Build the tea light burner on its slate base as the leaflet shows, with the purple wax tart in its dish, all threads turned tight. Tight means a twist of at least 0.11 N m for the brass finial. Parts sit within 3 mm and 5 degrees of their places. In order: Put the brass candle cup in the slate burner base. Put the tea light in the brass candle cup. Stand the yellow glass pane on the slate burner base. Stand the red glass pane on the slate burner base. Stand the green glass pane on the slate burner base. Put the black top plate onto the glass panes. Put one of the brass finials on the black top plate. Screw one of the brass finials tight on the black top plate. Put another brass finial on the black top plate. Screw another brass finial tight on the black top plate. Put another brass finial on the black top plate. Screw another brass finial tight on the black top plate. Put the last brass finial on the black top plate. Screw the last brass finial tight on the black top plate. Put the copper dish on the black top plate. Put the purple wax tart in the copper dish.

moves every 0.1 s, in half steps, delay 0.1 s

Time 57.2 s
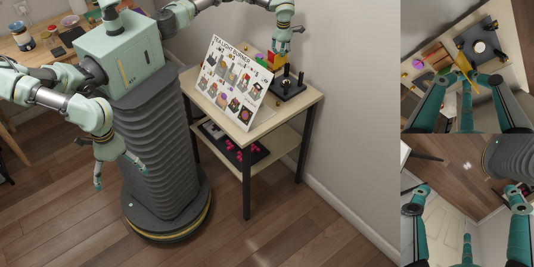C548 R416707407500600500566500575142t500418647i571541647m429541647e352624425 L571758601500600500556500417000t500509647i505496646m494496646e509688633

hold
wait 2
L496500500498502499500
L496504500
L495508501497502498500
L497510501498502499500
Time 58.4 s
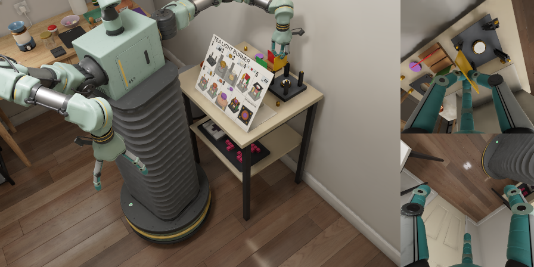C548 R416707407500600500566500575142t500418647i571541647m429541647e352624425 L570761600500600499555499417000t500509647i505496646m494496646e509688634

L497496501
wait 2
L497506501
L497520501
L497536501
L497550501
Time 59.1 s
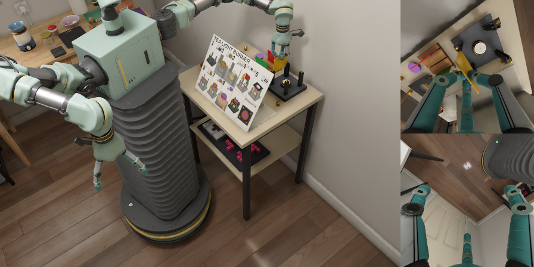C548 R416707407500600500566500575142t500418647i571541647m429541647e352624425 L571764601500600499555499417000t500509647i505496646m494496646e509688633

L497558501
L496560500
L497554501
L497546501
L497534501
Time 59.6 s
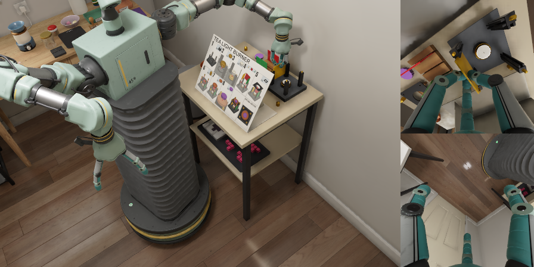C548 R416707407500600500566500575142t500418647i571541647m429541647e352624425 L571775601500600499555499417000t500509647i505496646m494496646e511690631

L496524500
hold
hold
L497498501
hold
hold
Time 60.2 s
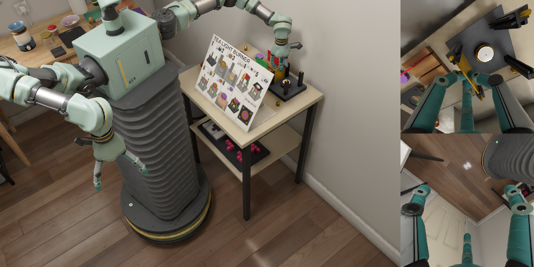C548 R416707407500600500566500575142t500418647i571541647m429541647e352624425 L571781601500600499555499417000t500509647i505496646m494496646e512691629

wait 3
L497498501
hold
hold
Lt500491496i490507494m510506494
L497496501t500499500i499500500m501500500
Lt500501500i501499500m499499500
Lt500502499i502499499m498499499
Lt500503499i503499499m497499499
Lt500507499i508497500m493497500
Lt500509500i509496501m492496501
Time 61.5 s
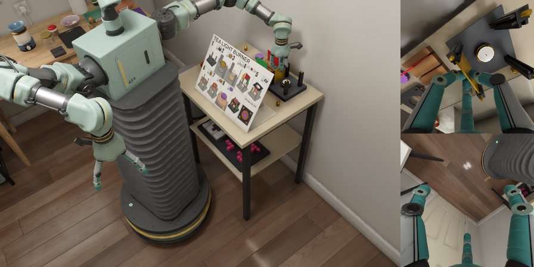C548 R416707407500600500566500575142t500418647i571541647m429541647e352624425 L571781601500600499555499417006t500513647i507494646m492494646e512691629

Lt500506500
Lt500502500i504498500m496498500
hold
L497486501
L497470501i501500500
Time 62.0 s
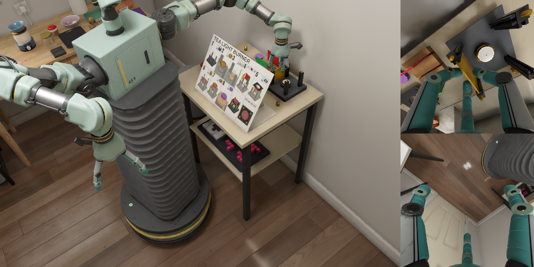C548 R416707407500600500566500575142t500418647i571541647m429541647e352624425 L571781601500600499555499417023t500520647i516490646m484490646e512691629

L497448510500510500500
L496432523501530498500
L494432545501558498500
L492448565502584497500
L491466578504602498500
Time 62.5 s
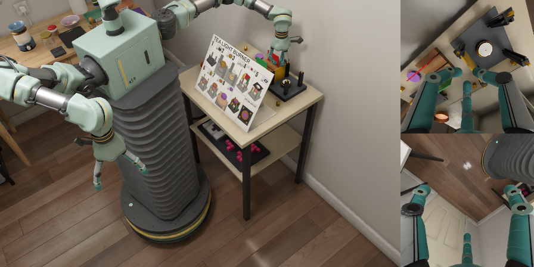C548 R416707407500600500566500575142t500418647i571541647m429541647e352624425 L570771604501600499543499410024t500520647i517490646m483490646e509689633

L492478586504612498500
L492484588505614499500
Re505500499 L492488588505616499500e475502523
L491496587505614499500
L490506584505612499500
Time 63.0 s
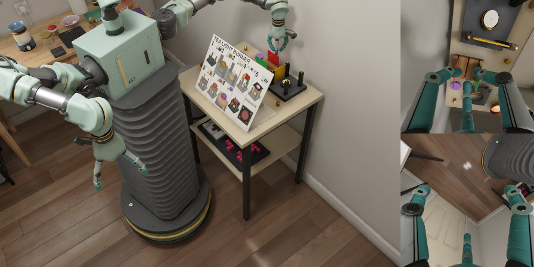C548 R416707407500600500566500575142t500418647i571541647m429541647e352624425 L569767622502600501468501405024t500520647i517490646m483490646e503688640

L490520573504594500500
L493530552504568500500
L496530530503540499500
L497518512503520499500
hold
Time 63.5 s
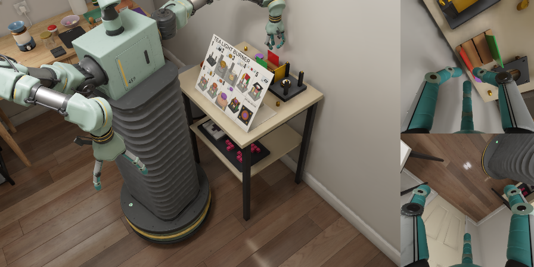C548 R416707407500600500566500575142t500418647i571541647m429541647e352624425 L568771635503600502419503441024t500520647i517490646m483490646e500688641

hold
hold
hold
L497516501
L497534501
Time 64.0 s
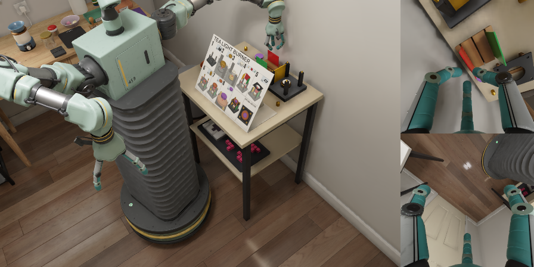C548 R416707407500600500566500575142t500418647i571541647m429541647e352624425 L568772636503600502417504444024t500520647i517490646m483490646e500688641

L497548501
L497550501
L497544501
L497538501
L498524499
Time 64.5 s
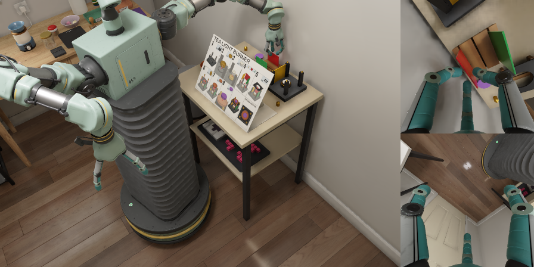C548 R416707407500600500566500575142t500418647i571541647m429541647e352624425 L568782636503600502417504444024t500520647i517490646m483490646e504690639

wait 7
L497496498
hold
hold
hold
Lt500495500i496502500m504502500
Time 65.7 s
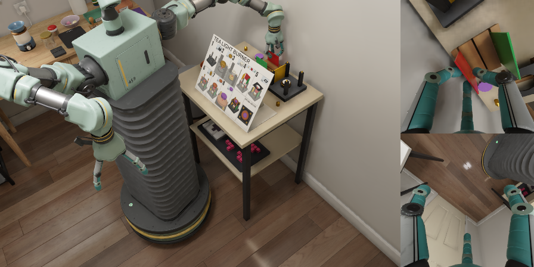C548 R416707407500600500566500575142t500418647i571541647m429541647e352624425 L568785636503600502417504444024t500520647i517490646m483490646e505690637

hold
Lt500495500i496502500m504503500
Lt500495500i496503500m504503500
Lt500495500i496503500m504503500
Lt500495500i496503500m504502500
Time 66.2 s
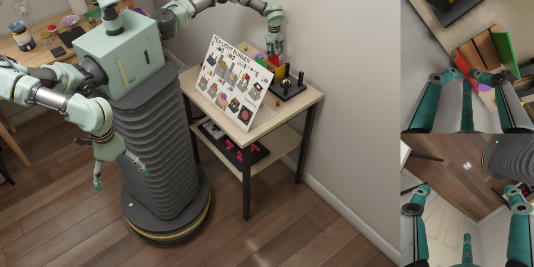C548 R416707407500600500566500575142t500418647i571541647m429541647e352624425 L568785636503600502417504444013t500514647i513492647m487493647e505690637

Lt500495500i496502500m505503500
Lt500500499i495503500m501500500
Lt500501499i495503499
Lt500498499m502502499
Lt500491497i492505495m509506495
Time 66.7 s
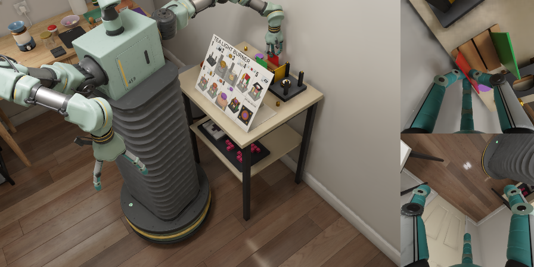C548 R416707407500600500566500575142t500418647i571541647m429541647e352624425 L568785636503600502417504444006t500512647i508495648m491494647e505690637

Lt500485493i486509489m516510490
Lt500482490i481512485m520512486
hold
L498486499
L497470501
